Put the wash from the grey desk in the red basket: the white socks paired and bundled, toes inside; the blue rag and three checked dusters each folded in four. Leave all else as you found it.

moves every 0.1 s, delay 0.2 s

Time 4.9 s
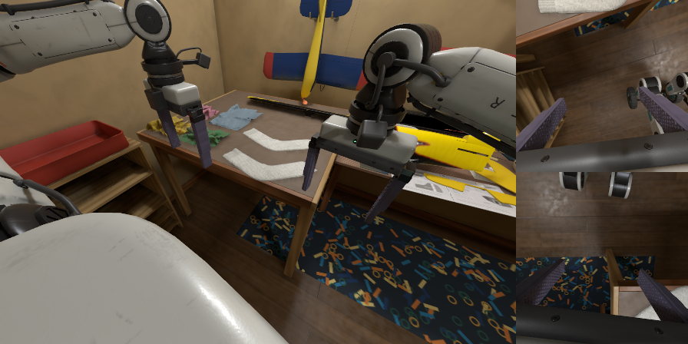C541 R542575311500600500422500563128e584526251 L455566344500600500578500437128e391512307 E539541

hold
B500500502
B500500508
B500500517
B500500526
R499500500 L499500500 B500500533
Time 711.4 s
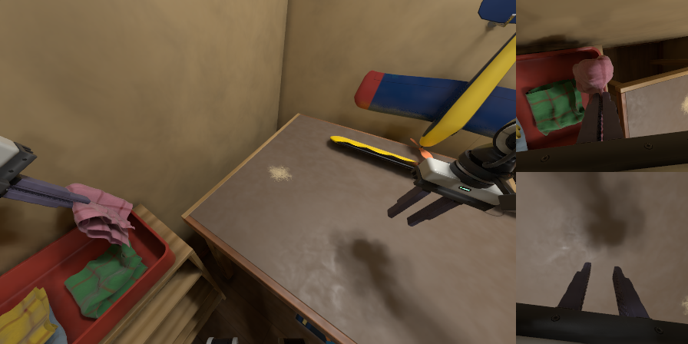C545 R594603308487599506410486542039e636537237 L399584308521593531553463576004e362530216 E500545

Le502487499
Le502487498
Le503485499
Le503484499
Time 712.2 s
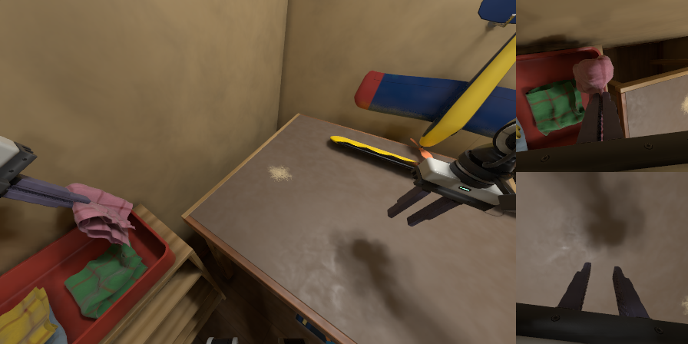C545 R594603308487599506410486542039e636537237 L398584307521593530553464577004e364518215 E500545

L489500486490499507500
L488500483488499508500
L487501480487500509500
L486501479486501510500
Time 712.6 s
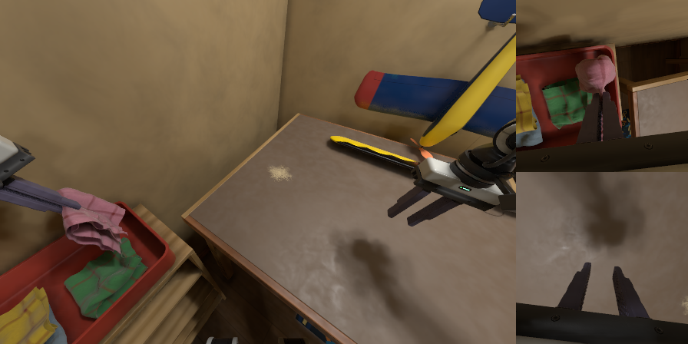C545 R594603308487599506410486542039e636537237 L394584301510598515556482581004e364517218 E500545

L485500478485500510500
L484500477485499510500e499503516
L484500477485500510500e503487513
L484500477486500510500
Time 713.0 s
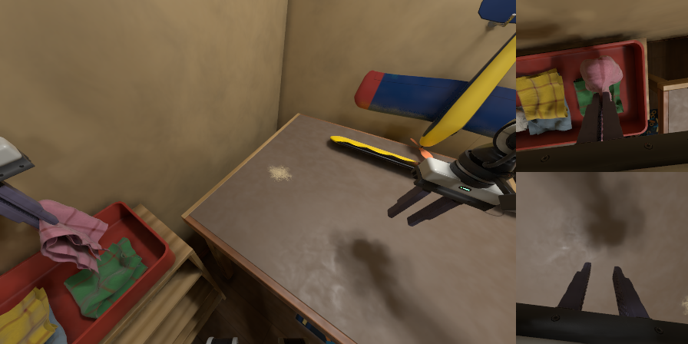C545 R594603308487599506410486542039e636537237 L388584292497600496556505582004e363520225 E500545

L484501477486500509500
L484501476486500509500e508476509
L484502475486500510500e512468510
L483503474486500510500e513469511
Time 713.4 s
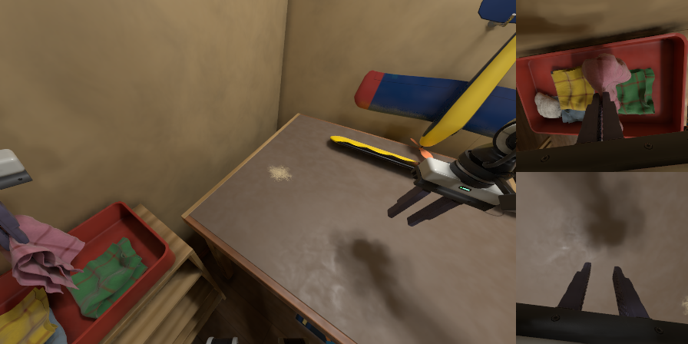C545 R594603308487599506410486542039e636537237 L380584281481594472553534578004e366512229 E500545

L483504475486500509500e513474514
L484506477486500509500e511483518
L486509480485500510500
L488513484486500510500
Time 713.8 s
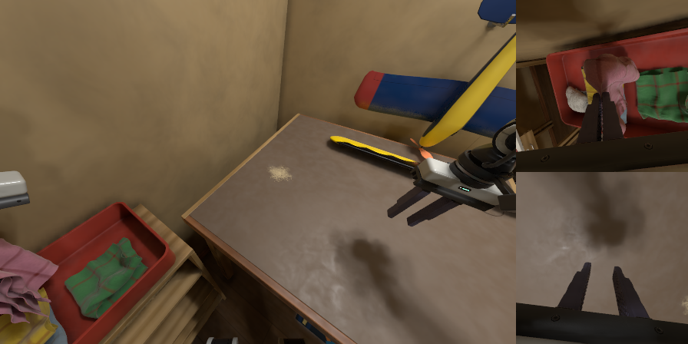C545 R594603308487599506410486542039e636537237 L373587270468582453546557568004e371501236 E500545

L494521491489500508500
L501526500493500505500
L508525513
L513521520
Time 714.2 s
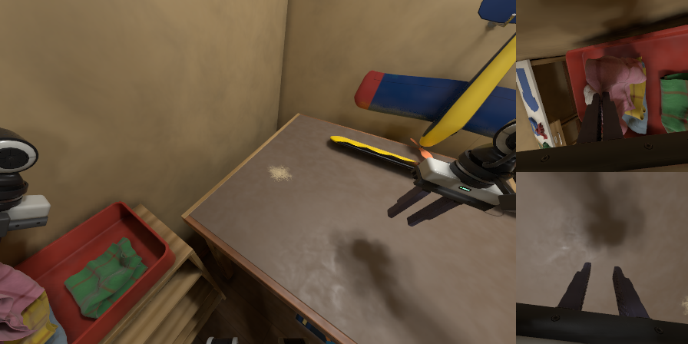C545 R594603308487599506410486542039e636537237 L371595267459570442540571558004e375502251 E500545

L510512514
L504504505
hold
hold
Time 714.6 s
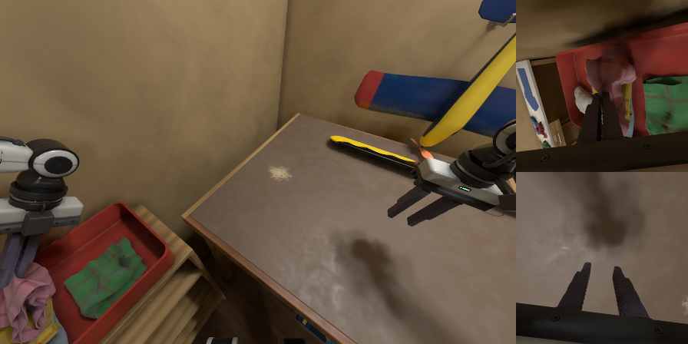C545 R594603308487599506410486542039e636537237 L375601273460571442540571558004e378505260 E500545

hold
hold
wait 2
L505504508
L511509517
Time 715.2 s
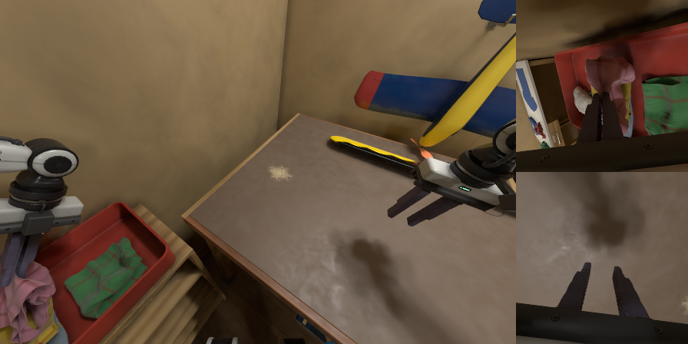C545 R594603308487599506410486542039e636537237 L375601273460571442540571558004e378505260 E500545

L515513522
L516515524
L516516523501500499500
L515516522502500498500
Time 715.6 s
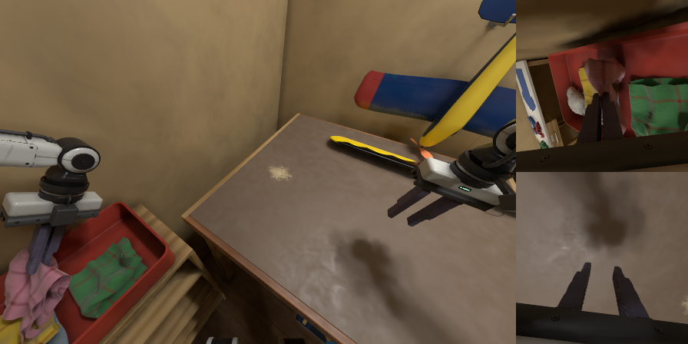C545 R594603308487599506410486542039e636537237 L381607283459570441540571558004e384508271 E500545

L514516521504500498500
L514517520505500497500
L514518521505500496500
L515518522506500496500
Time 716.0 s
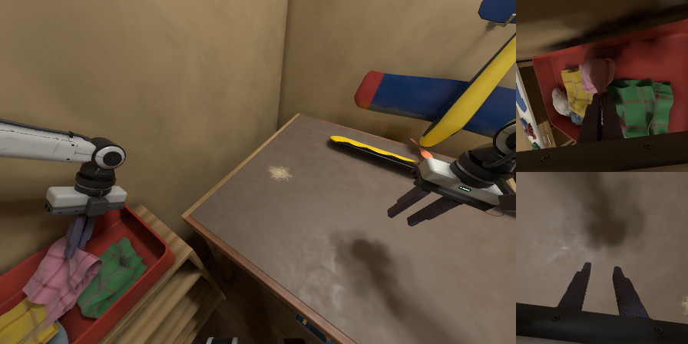C545 R594603308487599506410486542039e636537237 L387613291462574445542567561004e389512279 E500545

L514518521507500496500
L512515517506500496500
L506509510504500497500
hold
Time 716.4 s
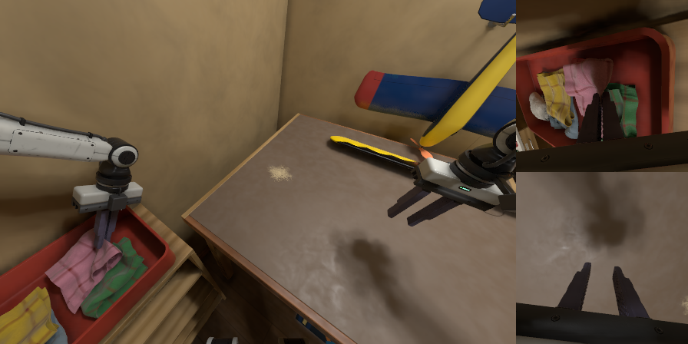C545 R594603308487599506410486542039e636537237 L394621300467581452546558567004e392516283 E500545

L500500500
hold
hold
hold
L501503501502500499500
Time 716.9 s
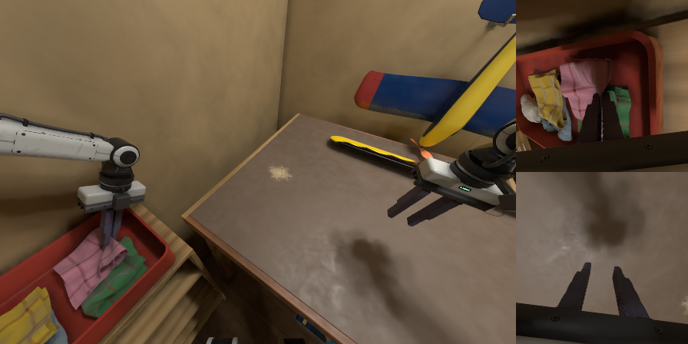C545 R594603308487599506410486542039e636537237 L394622301467582453546558568004e392516283 E500545

L501505501503500498510
L500504501502500499506
hold
hold
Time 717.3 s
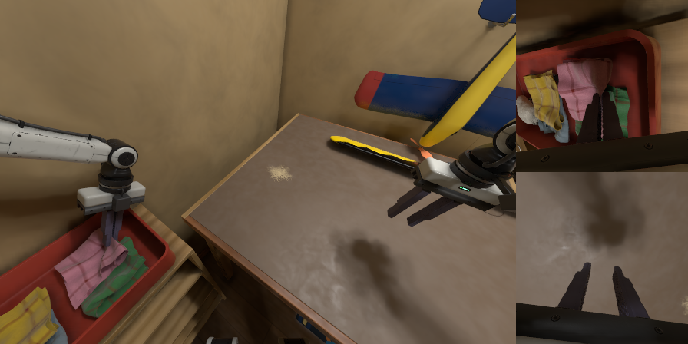C545 R594603308487599506410486542039e636537237 L394623301469584455547555569004e391516282 E500545

L500500500500500500504
hold
hold
hold
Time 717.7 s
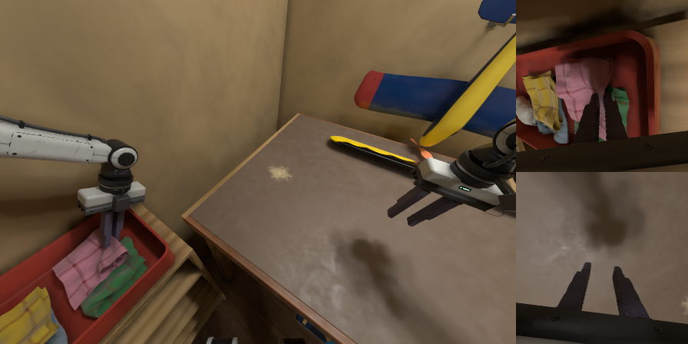C545 R594603308487599506410486542039e636537237 L394623301469584455547555569016e391516282 E500545

L500500500500500500509
hold
L501499500
L502495503501500499500
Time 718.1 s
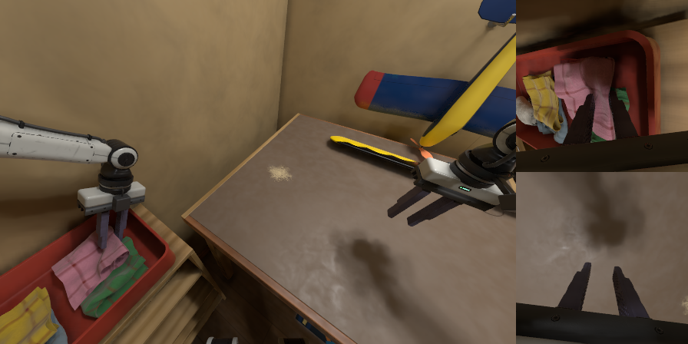C545 R594603308487599506410486542039e636537237 L394623301469584455547555569026e391516282 E500545

L505490507503500498500
L506485509504500497500
L507482509504500497500
L506481508505501496500
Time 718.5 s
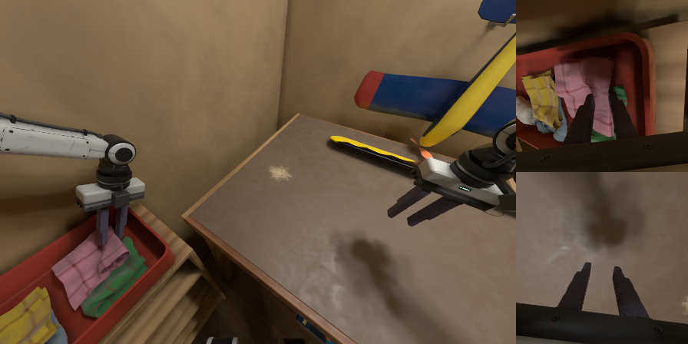C545 R594603308487599506410486542039e636537237 L396618304472587459549550572026e390513280 E500545

L504480506507501495500
L503477502509503493500
L503475500511505490500
L504476500511506490500
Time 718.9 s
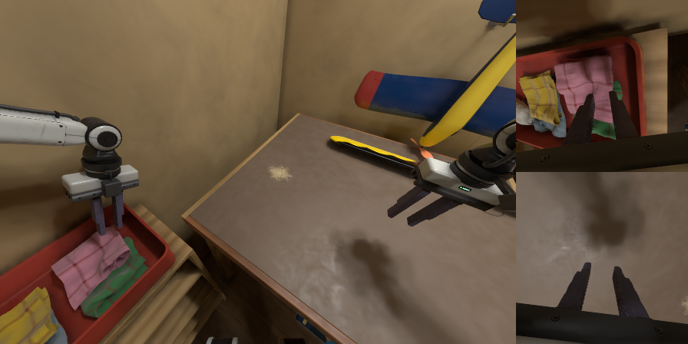C545 R594603308487599506410486542039e636537237 L398608306479593471556536575026e384508271 E500545

L503481500509506491500
L502490500505503495500
L500497499
hold
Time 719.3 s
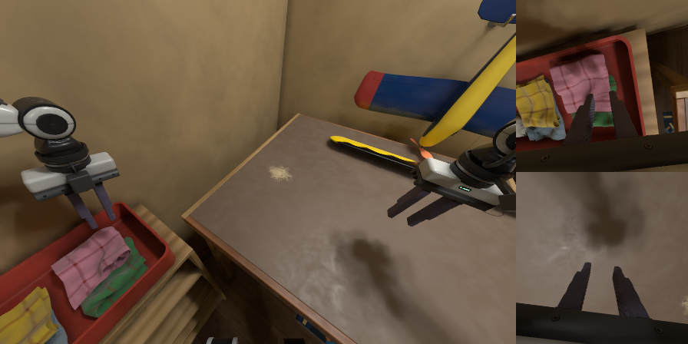C545 R594603308487599506410486542039e636537237 L399601306488598484564520574026e374507256 E500545

L500500500
L500500499500501500500
L498499496502503499500
L496498492504506498500
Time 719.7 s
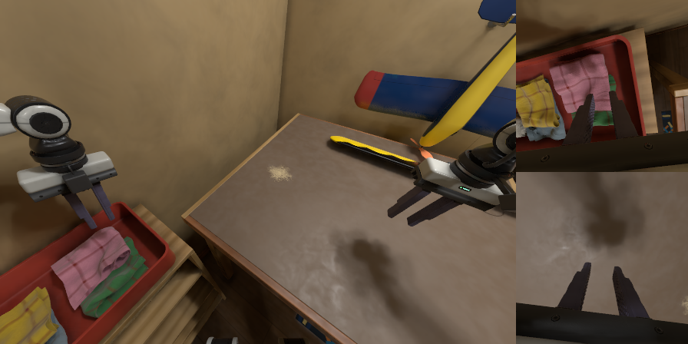C545 R594603308487599506410486542039e636537237 L399601306488598484564520574026e374507256 E500545

L495497487506509496500
L495497485507510495500
L495497485507511495500
L494496485507511496500
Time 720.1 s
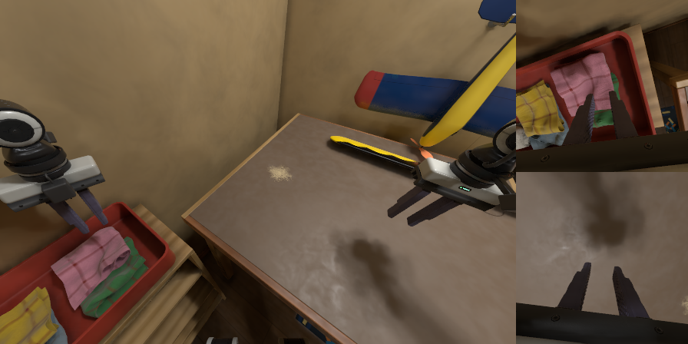C545 R594603308487599506410486542039e636537237 L397600301492599493573511567026e366515242 E500545

L495497486506511496500e490584467
L497498487505511495500e502585477
L495498485505510495500e510565479
L493497482505511495500e512547474
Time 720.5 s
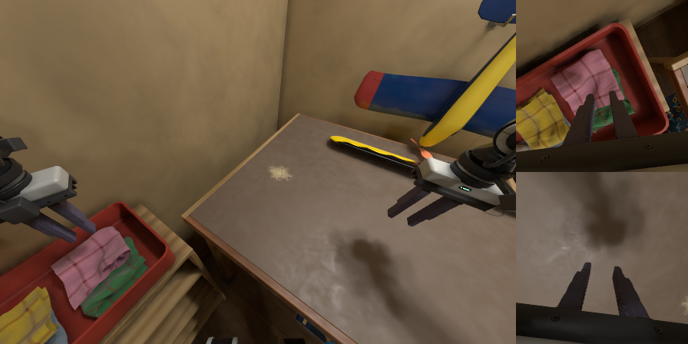C545 R594603308487599506410486542039e636537237 L395598294501600506585496552026e362550227 E500545

L491497479506513495500e514538471
L491497477506514495500e515530469
L491497477505514496500e513521469
L492498477505513497500e512513472
